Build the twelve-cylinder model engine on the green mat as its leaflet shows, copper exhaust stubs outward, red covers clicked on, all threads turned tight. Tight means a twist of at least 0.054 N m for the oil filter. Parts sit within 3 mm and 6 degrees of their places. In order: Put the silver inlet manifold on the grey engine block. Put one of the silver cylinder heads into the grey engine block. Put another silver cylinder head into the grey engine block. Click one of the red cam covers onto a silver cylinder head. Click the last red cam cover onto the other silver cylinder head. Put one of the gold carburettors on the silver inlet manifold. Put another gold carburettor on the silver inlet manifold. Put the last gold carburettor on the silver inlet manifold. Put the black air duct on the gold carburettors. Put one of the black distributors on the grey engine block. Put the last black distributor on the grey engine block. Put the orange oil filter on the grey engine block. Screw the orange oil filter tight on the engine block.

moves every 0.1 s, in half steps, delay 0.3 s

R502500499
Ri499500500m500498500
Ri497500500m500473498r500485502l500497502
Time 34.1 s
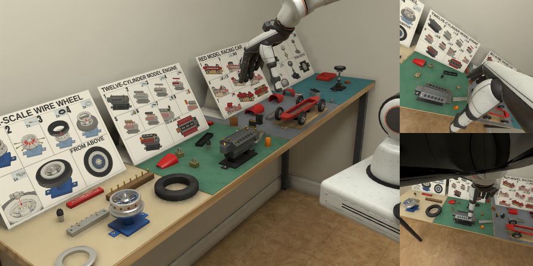C522 R546591582500600500440500580136t521485675i530648677m506649678r482650673l460647646e640504486

Ri494500500m501437479r501441491l502469509
Ri493500499m502424446r502417458l509424494
Rm503447440r503432425l510415454
Rm502479459r502470436l506448436
Rl501487452
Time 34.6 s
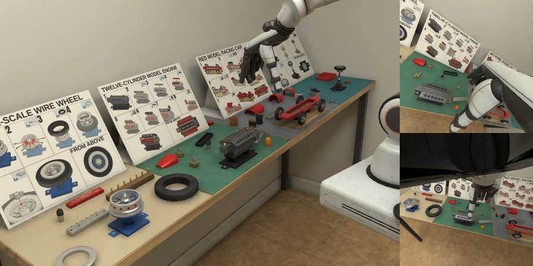C522 R546591582500600500440500580126t521485675i527648677m506615673r482624674l461637651e640504486

Rm500498491r501500492l500501482
Rm500500493r501500497l501500497
Rl501500497 B502504500
Rl501500497 B506513500
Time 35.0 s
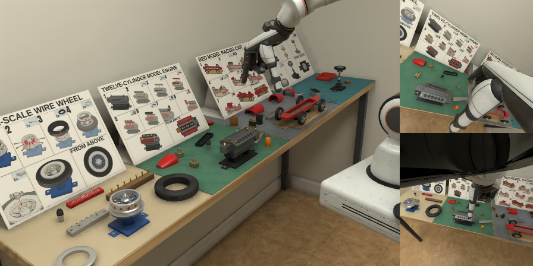C522 R546591582500600500440500580097t521484675i522643678m509562612r485557597l469554593e640504486

B513525500
R496500500l501501498 B519537500
B523546500
Rl500501499 B525551500
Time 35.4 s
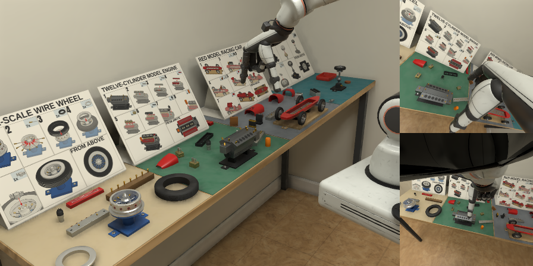C522 R544591581500600500440500580097t521484675i522643678m509562605r486557594l470554587e638504485

B526554500
B526552500
B524548500
B520540500
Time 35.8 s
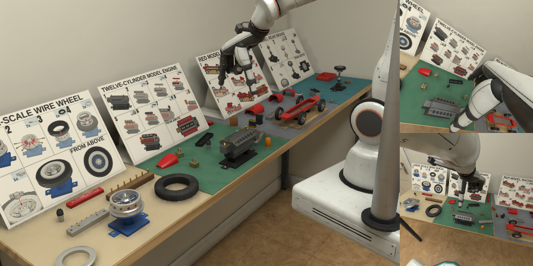C522 R523591578500600500440500580097t521484675i522643678m509562605r486557594l470555585e617504482

B515530499
B509518499
hold
hold
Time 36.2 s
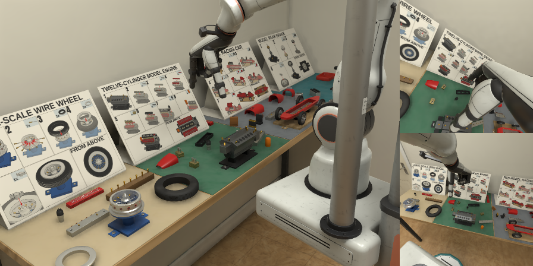C522 R499591573501600500440500580097t521484675i522643678m509562605r486557594l470555585e594504478

hold
hold
R521504517500508500500t500501500i500501500
R547508536500518500500t500505501
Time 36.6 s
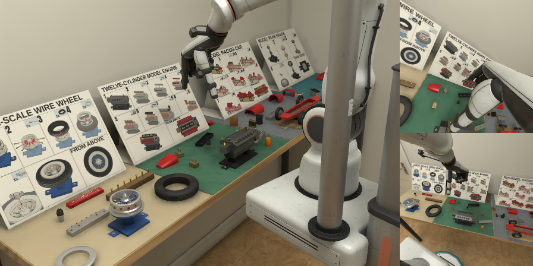C522 R495591573501600500440500580097t521484675i522643678m509562605r486557594l470555585e589504477

R567512551500526500500t500506502i500499500
R578518559500532500500t500503501i499500500
R582524564502534499500
R582528564502534499500
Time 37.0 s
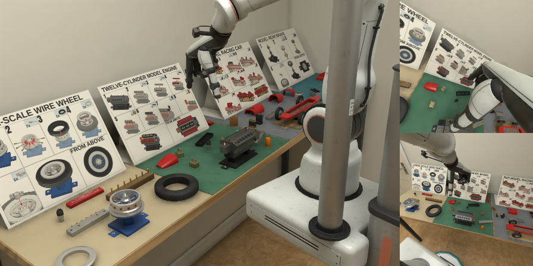C522 R500592576500600500445500584095t522486676i522644678m509562605r486557594l470555585e588504476

R581534562501536497500
R581540562503536497500
R579544561503534497500
R577548557503534497500
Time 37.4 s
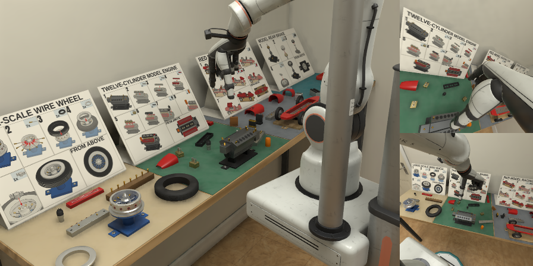C522 R517597589499600499467501594092t522489677i521644678m509562605r486557594l470555585e585503476

R573558554503534497500
R568566552503534497500
R560574545504536498500
R553582539504536498500
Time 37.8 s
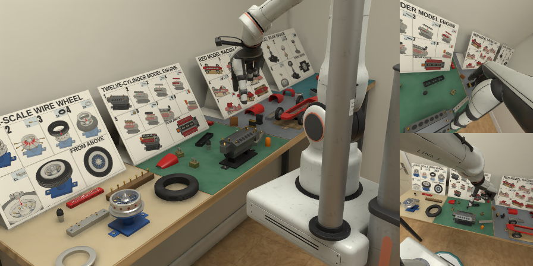C522 R533606603499600499493501600092t522489677i521644678m509562605r486557594l470555585e580503483

R540590530503534497500
R528592522503532497500
R514582511504526498500
R506564504504518498500
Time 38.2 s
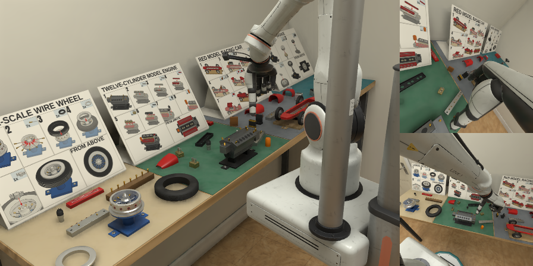C522 R545620612499600499516501599092t522489677i521644678m509562605r486557594l470555585e575503497

R502536499
hold
hold
hold
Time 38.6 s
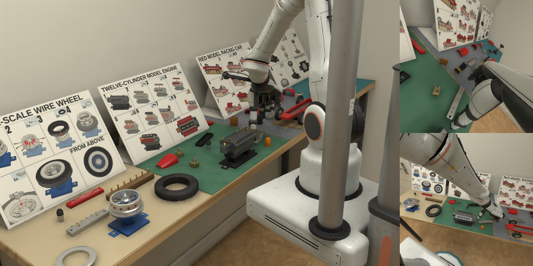C522 R551640616499600499538501593092t522489677i521644678m509562605r486557594l470555585e570506511

hold
hold
R502498499
hold
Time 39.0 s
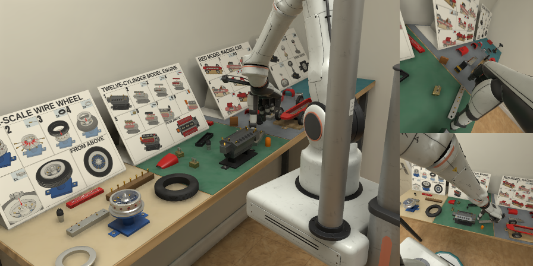C522 R550642616500600500538500592092t522489677i521644678m509562605r486557594l470555585e569507512

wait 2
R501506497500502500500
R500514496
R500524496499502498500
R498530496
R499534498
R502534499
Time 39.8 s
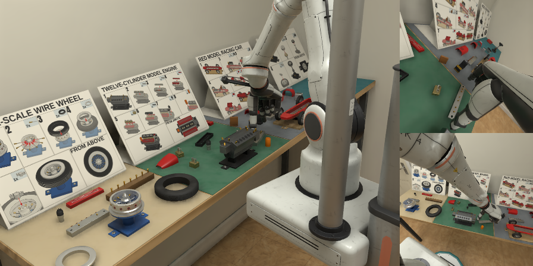C522 R551643616500600500539500592092t522489677i521644678m509562605r486557594l470555585e569507513

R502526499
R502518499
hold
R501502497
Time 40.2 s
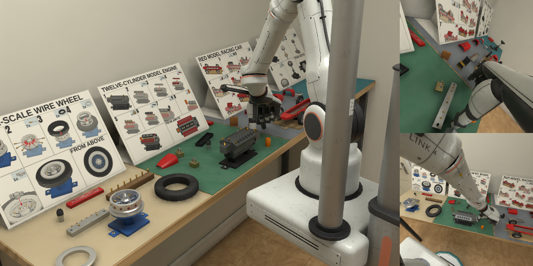C522 R550649615501600499540500592092t522489677i521644678m509562605r486557594l470555585e566509519

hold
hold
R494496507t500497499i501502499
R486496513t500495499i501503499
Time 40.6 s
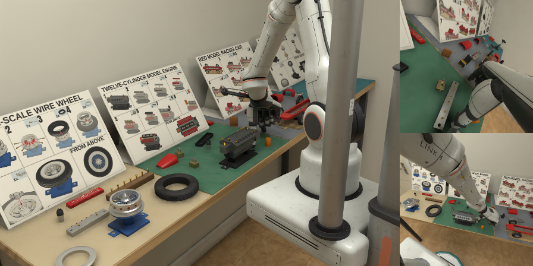C522 R550653615500600500540500592092t522489677i521644678m509562605r486557594l470555585e566510520

R484496514
R484498509t500499500
R483498506
R480498505
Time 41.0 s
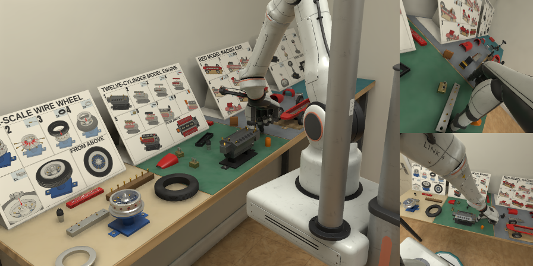C522 R548653617501600499540500592096t521485676i522642678m509562605r486557594l470555585e565510521

R483498506
R485494505
R493472503
R493448503501502502500
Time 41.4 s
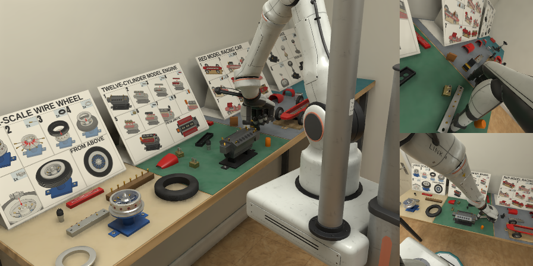C522 R545653619501600500540500592096t521486676i522643678m509562605r486557594l470555585e563511523

R465442514501508502500
R434450519500512500500
R446462487497514499500
R481474449497512499500
